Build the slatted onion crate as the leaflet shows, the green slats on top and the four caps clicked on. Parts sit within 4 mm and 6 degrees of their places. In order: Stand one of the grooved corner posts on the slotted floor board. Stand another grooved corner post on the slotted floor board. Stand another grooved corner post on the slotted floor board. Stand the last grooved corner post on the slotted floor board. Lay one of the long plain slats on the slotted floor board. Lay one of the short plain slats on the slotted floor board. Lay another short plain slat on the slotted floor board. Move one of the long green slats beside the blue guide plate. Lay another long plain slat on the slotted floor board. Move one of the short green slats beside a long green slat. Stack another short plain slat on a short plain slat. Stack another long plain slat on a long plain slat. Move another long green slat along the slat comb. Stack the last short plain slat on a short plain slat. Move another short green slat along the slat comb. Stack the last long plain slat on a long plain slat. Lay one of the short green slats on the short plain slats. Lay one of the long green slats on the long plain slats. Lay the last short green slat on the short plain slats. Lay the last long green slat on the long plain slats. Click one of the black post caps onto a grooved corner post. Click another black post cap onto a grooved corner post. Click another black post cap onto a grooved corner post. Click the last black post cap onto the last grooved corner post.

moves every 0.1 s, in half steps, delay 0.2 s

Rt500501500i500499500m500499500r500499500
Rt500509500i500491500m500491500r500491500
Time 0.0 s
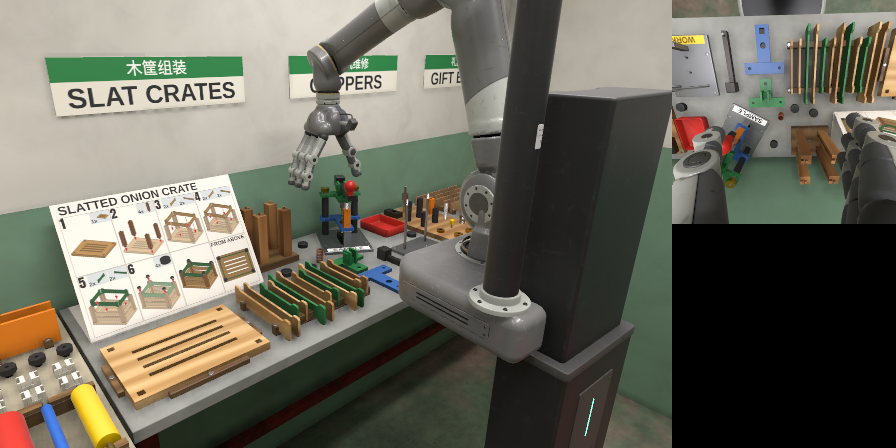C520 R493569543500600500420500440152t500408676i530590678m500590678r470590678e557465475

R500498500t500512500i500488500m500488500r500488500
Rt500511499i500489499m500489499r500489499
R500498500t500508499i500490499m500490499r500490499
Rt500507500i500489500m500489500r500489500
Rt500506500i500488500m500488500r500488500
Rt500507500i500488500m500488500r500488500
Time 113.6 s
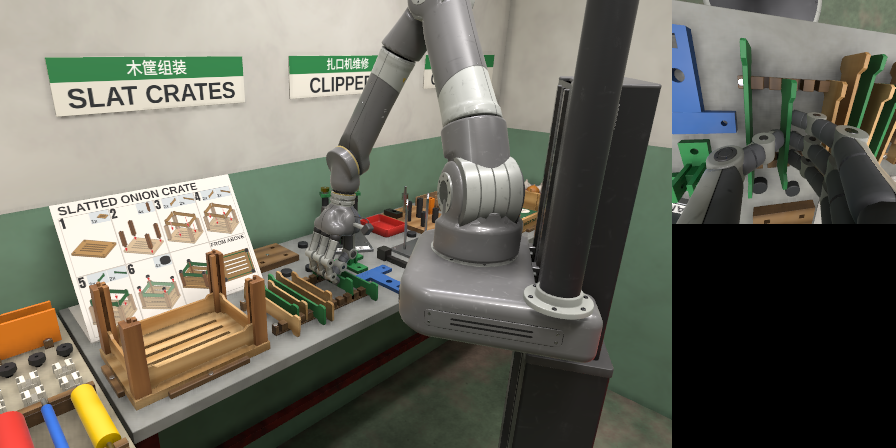C520 R496624512487599491427484434001t500489675i530514677m500514678r470513678e548471492

R500514500
R500508500
hold
hold
Rt500506498i500497499m500496499r500497499
Rt500499500i500499500m500499500r500499500
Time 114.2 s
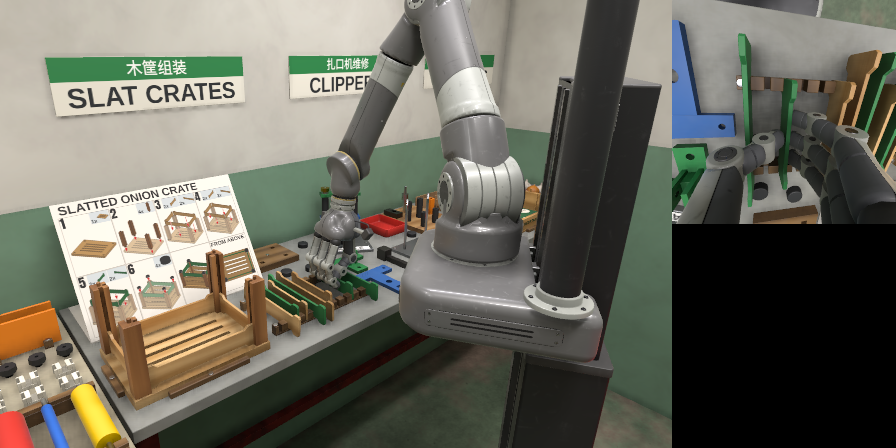C520 R496627512487599491427484434002t500489675i530514677m500514678r470514678e547472494

Rt500498500i500502500m500502500r500502500
Rt500497500i500503500m500503500r500503500
Rt500497500i500504500m500504500r500504500
Rt500492500i500505500m500505500r500505500
Rt500491500i500503500m500503500
Rt500493500m500502500
hold
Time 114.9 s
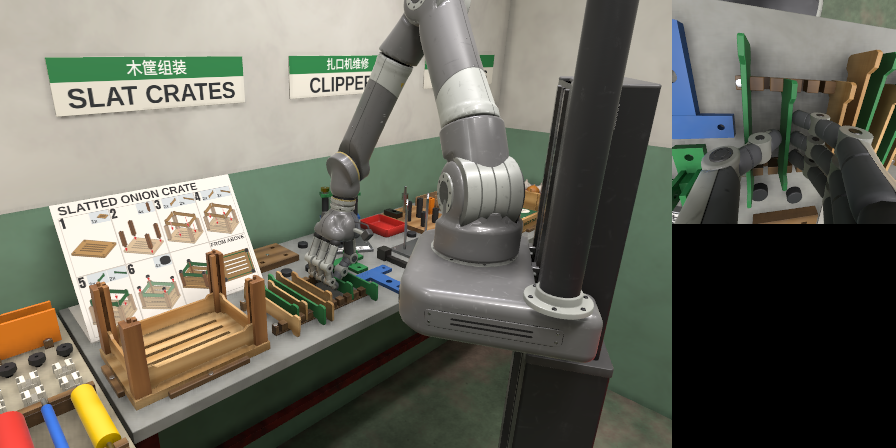C520 R496627512487599491427484434014t500481675i530520677m500519678r470519678e547472494

Rt500498501i500500501
Rt500498501
hold
Rt500498501
hold
Rt500498501
R500492500t500497501
R500478500
R491458490497500504500t500501500i500499500
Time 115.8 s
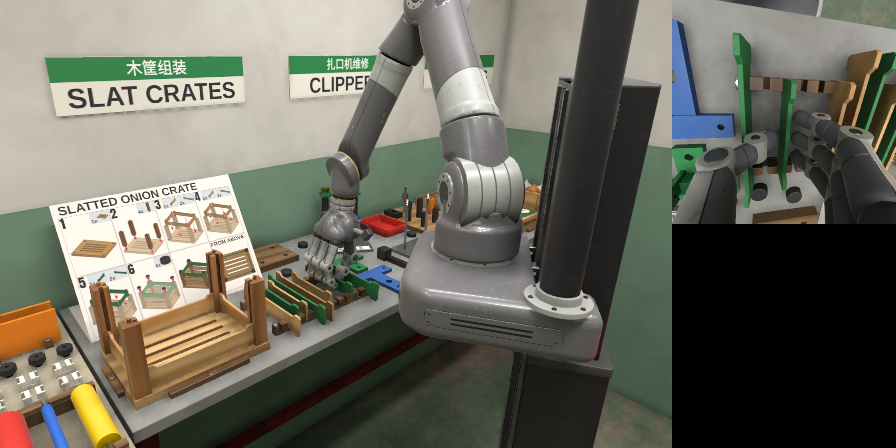C520 R496626512487599491427484434019t500478676i530520678m500520678r470520678e547472493

R475440478493500507500t500507498i500496499m500497499r500498499
R463444465490500509500t500503499i500499500m500499500r500499500
R454464458488500510500t500507497i500496498m500497499r500497499
R458486463488500508500t500501500i500499500m500498500r500498500
R472506475491500507500t500503500i500498500m500499500r500499500
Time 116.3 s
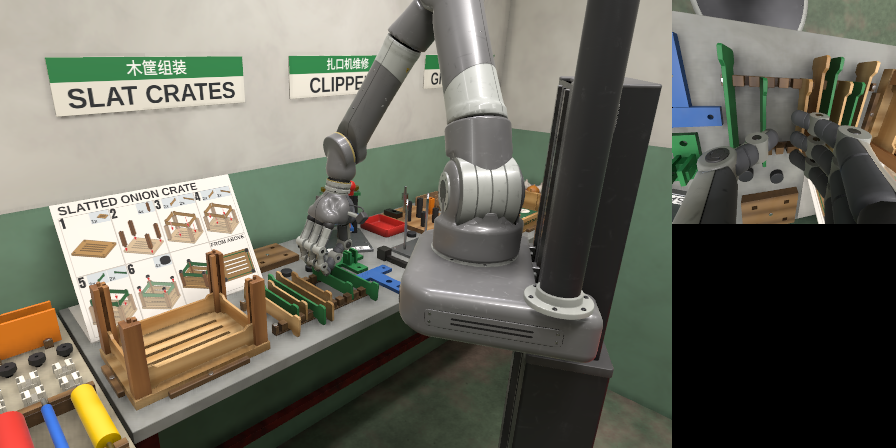C520 R489614505481597485428476435014t500481675i530518678m500518678r470519677e553467487

R484522485493500505500t500506498i500497499m500497499r500498499
R495532495t500499501i500500501m500500501r500499501
R498526500t500501500i500499500m500499500r500499500
R498512500t500496502i500502501m500501501r500500501
Ri500501500
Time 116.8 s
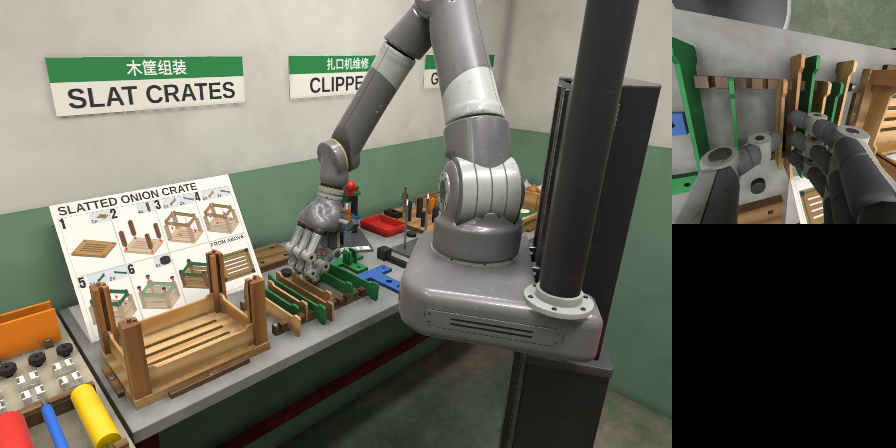C520 R484619501478596480428470437009t500484675i530516678m500516678r470517678e551471493

hold
hold
R502512500
R502522500
R500524500
R500522500
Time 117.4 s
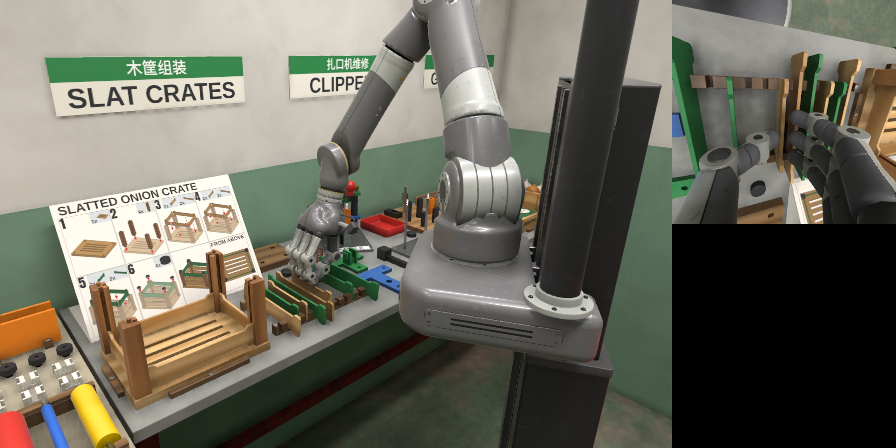C520 R485621501478596481428471437012t500482676i530517678m500517678r470517678e550473495

R500522498
R500520500
hold
hold
hold
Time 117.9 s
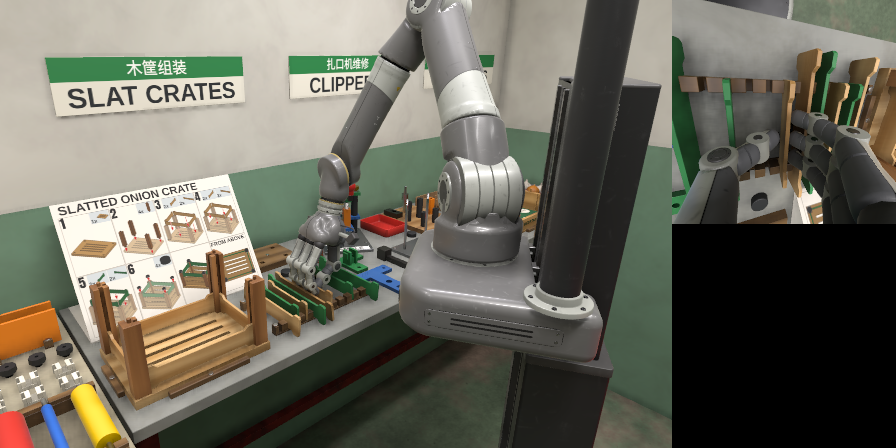C520 R485626501478595480428470437011t500481676i530516678m500516678r470516678e549475499

Rt500504500
Rt500505500
Rt500505500
Rt500505500
Rt500505500
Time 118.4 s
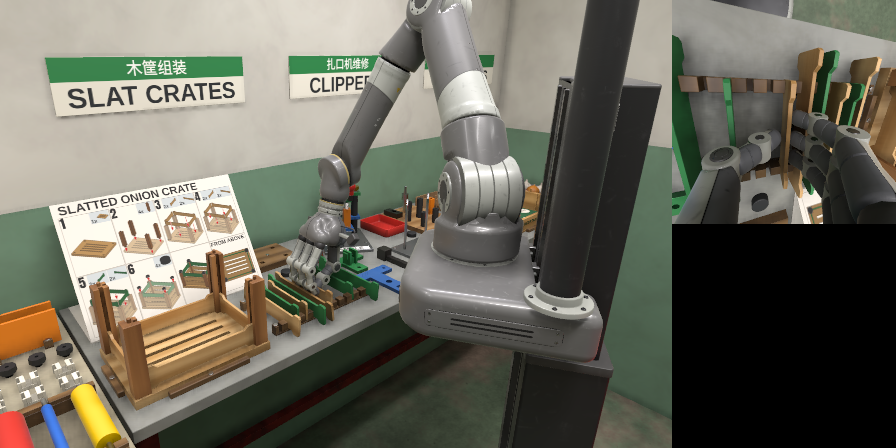C520 R485626501477595480428470437007t500485676i530516678m500516678r470516678e549476499

Rt500502500
Rt500502499i500499500m500499500r500499500
Rt500507496i500496499m500496499r500496499
Rt500512494i500494498m500493498r500493498
Ri500494498
Rt500512495i500493498m500493498
Ri500494498r500494498
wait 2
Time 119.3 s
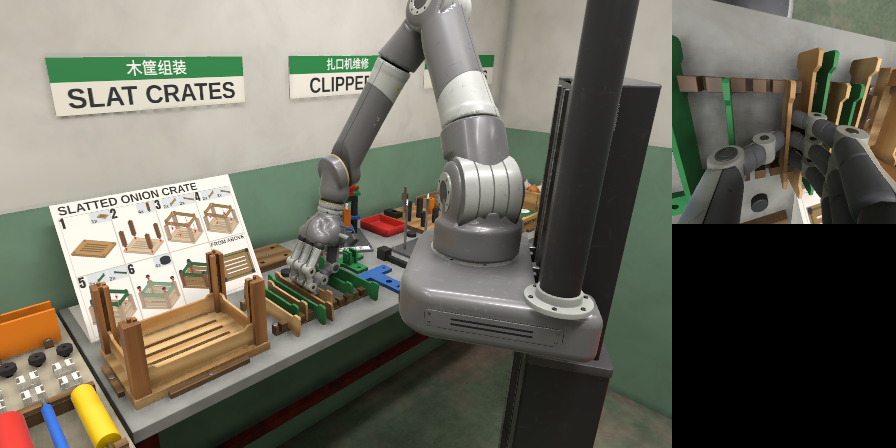C520 R485626501478595481428470437001t500490675i530515677m500514678r470514677e548476499

R498496498502502498500
R498490498
R496486497505500495500
R498486498505500493500
R497482495508500489500
R496474497510500488500
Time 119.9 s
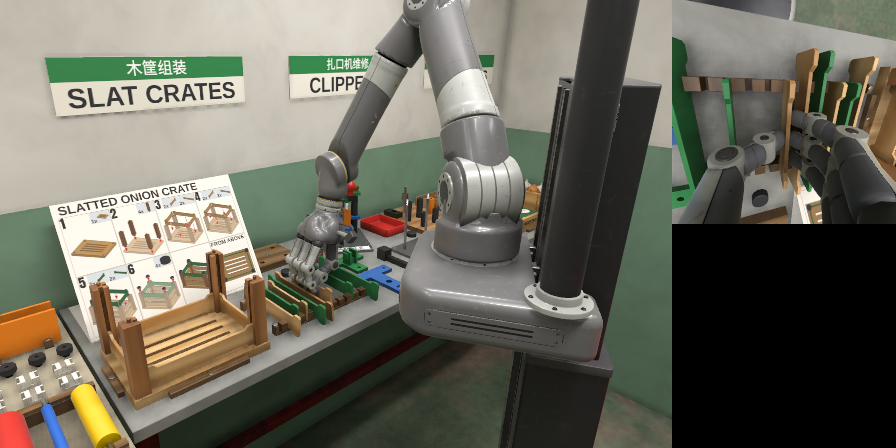C520 R484624501481597484427475436001t500490675i530515677m500514678r470514677e545472494

R496460497510500491500
R493448495505500495500
R477442478503500496500
R456438460
R438430445
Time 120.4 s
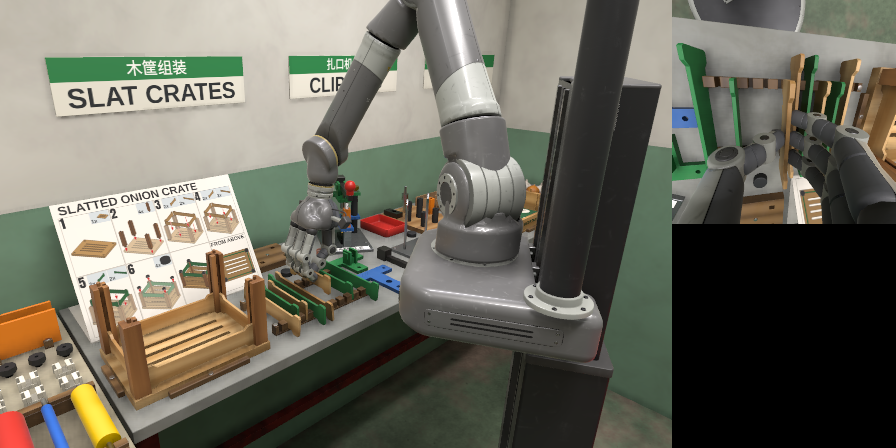C520 R482612499488599490426484435001t500490675i530515677m500514678r470514677e542464479

R429424438
R428424435
R426426433
R426428433
R422430432
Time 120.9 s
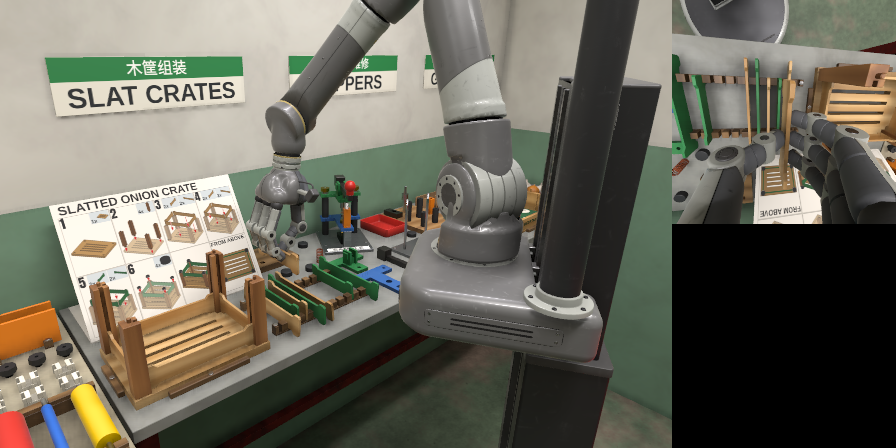C520 R463592481488599491425485435001t500490675i530515677m500514678r470514677e541458462

R417450427
R412472422
R408488420
R406496417
R407500416
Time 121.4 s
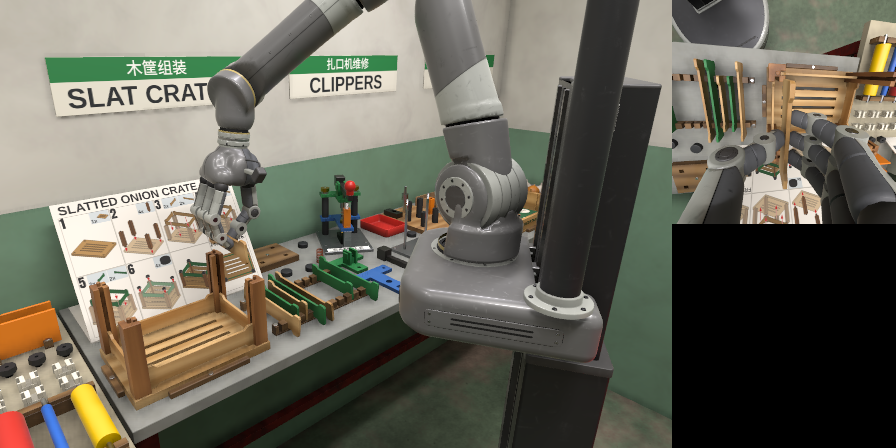C520 R439580460489599491425485435001t500490675i530515677m500514678r470514677e531460460

R407502416
R406502417
R408504420
R417512427
R431518438
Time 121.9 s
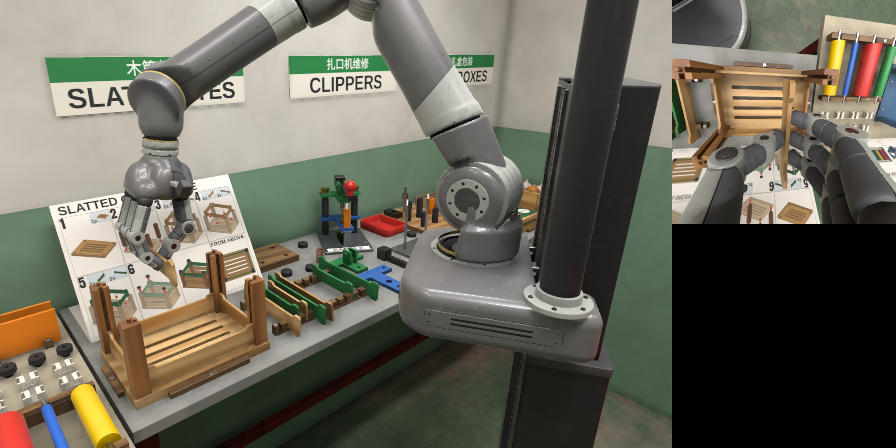C520 R413580437489599491425485435001t500490675i530515677m500514678r470514677e509470460

R456524462
R480526485
R494516497
hold
hold
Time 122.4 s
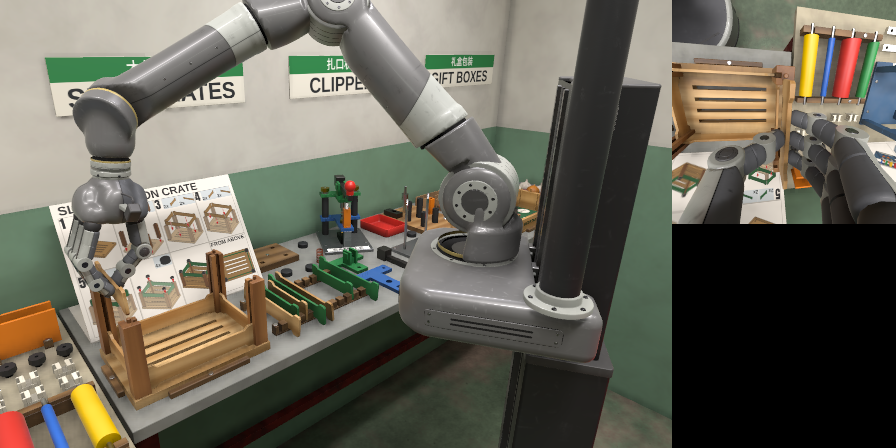C520 R402586427489599491425485435001t500490675i530515677m500514678r470514677e498477457

hold
hold
R498508502497498504500
R496518501
R498524502498500502500
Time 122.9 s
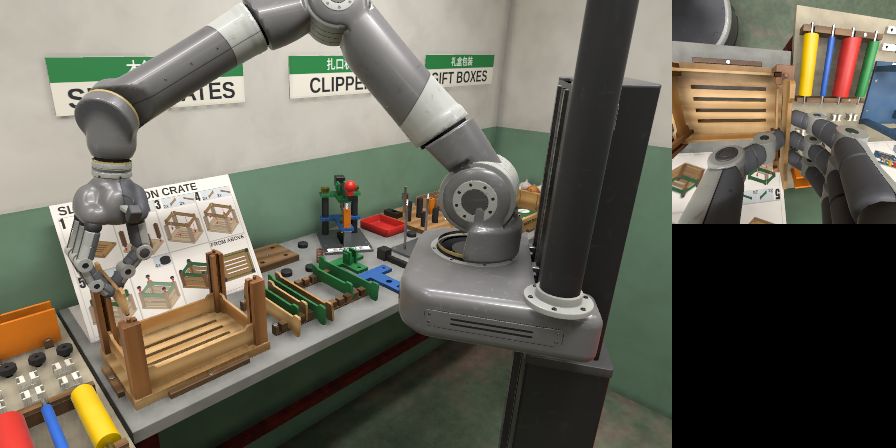C520 R402586427487599490426483435001t500490675i530515677m500514678r470514677e498477458

R500522500
R502512500t500510495m500493497r500493497
hold
R500500500
hold
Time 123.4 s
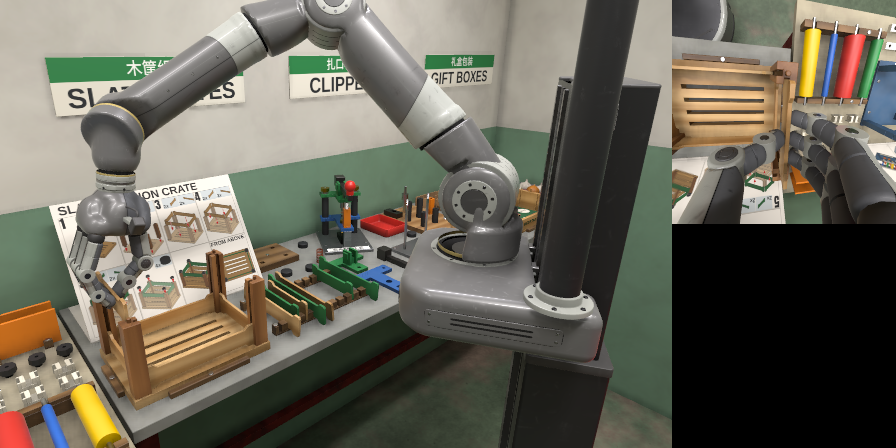C520 R402591428486598489426482435001t500490675i530515677m500514677r470514677e497479459

R500502500
R500512500
R500528500
R500550500
R500568500
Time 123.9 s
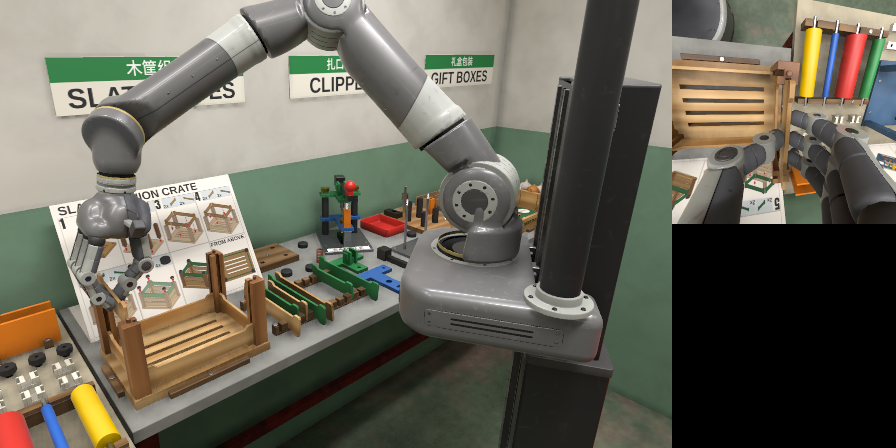C520 R402594428486598489426482435001t500490675i530514677m500514677r470514677e496480459

R500568500
R500558500
R500540500
R500526500
hold
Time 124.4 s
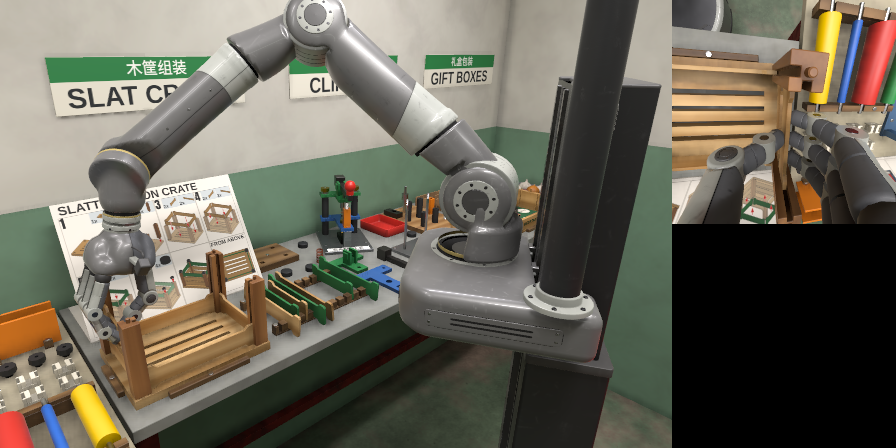C520 R402610428487598489426482435001t500490675i530514677m500514677r470514677e489486459

R500502500
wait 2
Rt500505498i500497499m500497499r500497499
R500500500t500501500i500499500m500499500r500499500
Rt500499500i500502500m500501500r500502500
R500498500t500497500i500503500m500503500r500503500
Rt500496500i500504500m500504500r500504500
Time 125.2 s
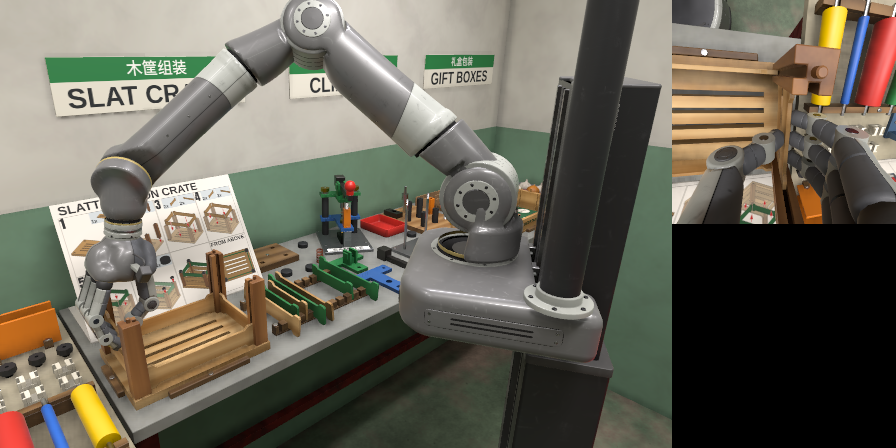C520 R402611428486598489426482435002t500489675i530515677m500514678r470514677e489487459

Rt500491500i500505500m500506500r500506500
Ri500503500m500504500r500504500
Rt500493500i500501500m500501500r500501500
R500498500r500500501
R502484500i500500501
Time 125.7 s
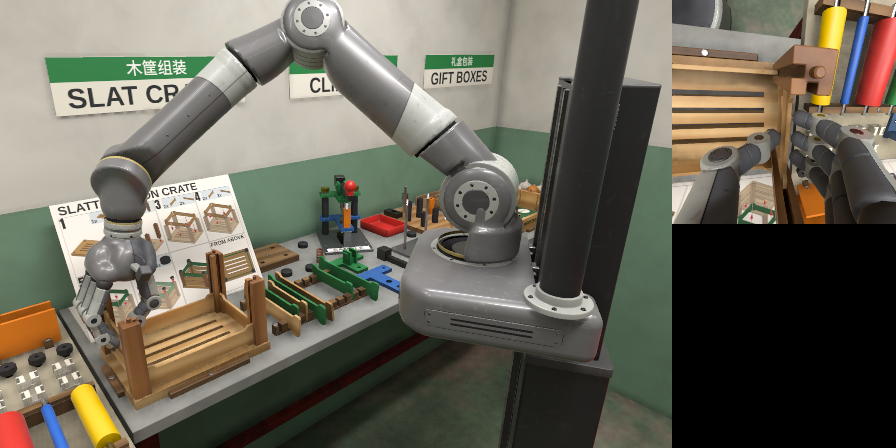C520 R402611428486598489426482435016t500481675i530520677m500520678r470520677e489487459

R505468505t500502501i500497501m500497501r500498501
R521456518500500502500t500502500i500501500m500501500r500499500e534472518
R539452535497500504500t500507498i500497499m500498499r500497499e552460529
R561460557495500503500t500502499m500499499
R577474572493500505500t500506498i500495499m500496499r500496499
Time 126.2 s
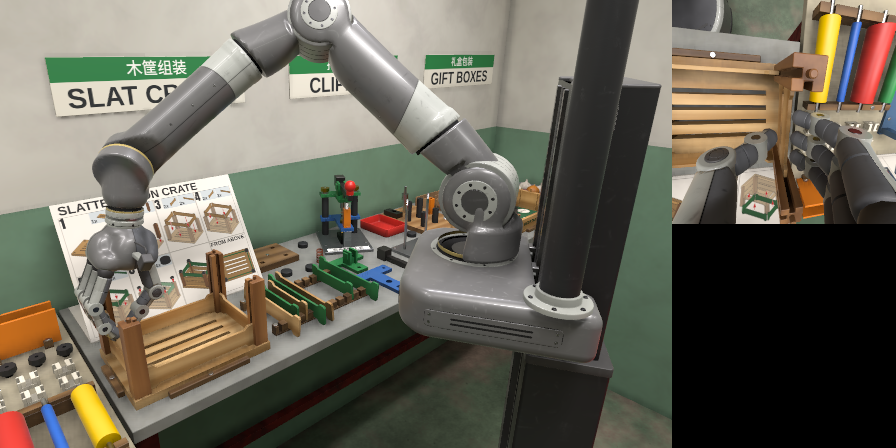C520 R405604430485598489426481435016t500480676i530519678m500519678r470519678e497480463

R585488577493500505500t500499500i500501500m500501500r500501500
R588496580493500505500t500504499i500499500m500499500r500498500
R586502577495500503500t500498502i500500501m500500501r500500501
R585504577495500503500t500501500i500499500r500499500e571476522
R583506575493498505500t500507498i500496499m500496499r500496499e564474505
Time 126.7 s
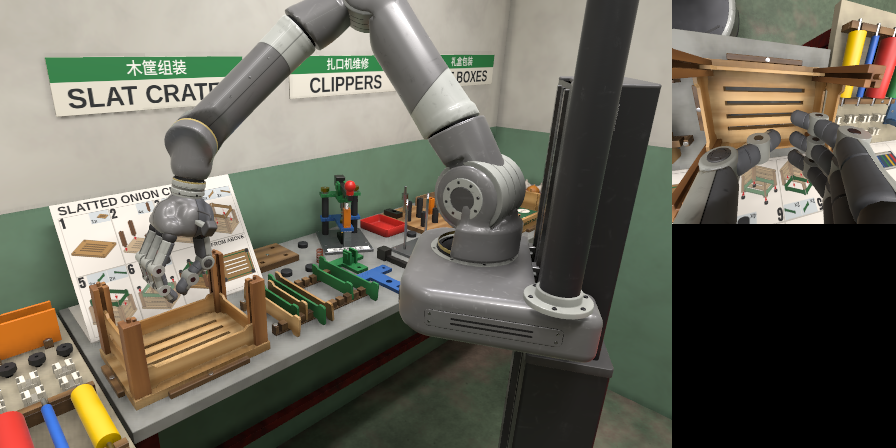C520 R427599450479596483428474436010t500484674i530517677m500517677r470517677e519469473

R585510577493498505500t500498500i500500501m500499500r500500501e557478499
R585518577495500503500t500497501r500501500e554488515
R583524577495500503500i500502501r500502501e555500534
R583530577495500505500r500501500e555508548
R583534575495500505500
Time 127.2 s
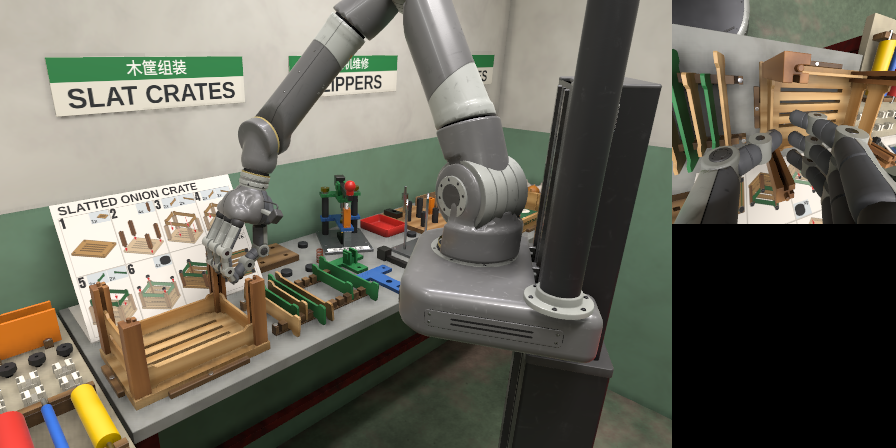C520 R450602471475594478429467437009t500483675i530516679m500516677r470516678e537465478

R581540572493500505500
R579544572493500505500
R572544567495500503500
R560542553497500504500
R537540533
